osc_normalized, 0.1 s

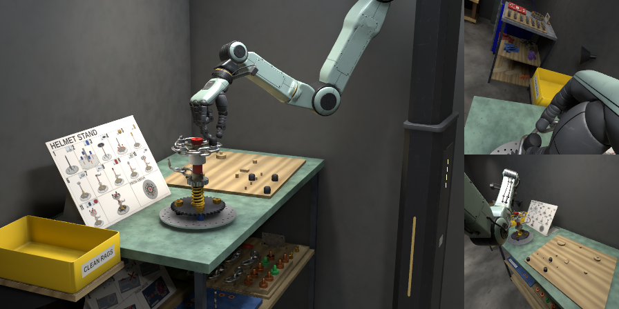R 397 511 281, -15 10 -98, 34 94 4, 14, tips 20 33 149, 21 79 150, 8 54 78, -13 51 69. Camera -607 2163 763, 48 -84 -27, -87 -49 0

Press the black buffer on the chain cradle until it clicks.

[0.000, 0.001, 0.006, 0.000, 0.000, 0.000, 0.78, -0.001, 0.014, 0.000, 0.000, -0.011, -0.002, 0.000, -0.009, 0.041, 0.000, -0.004, 0.027]
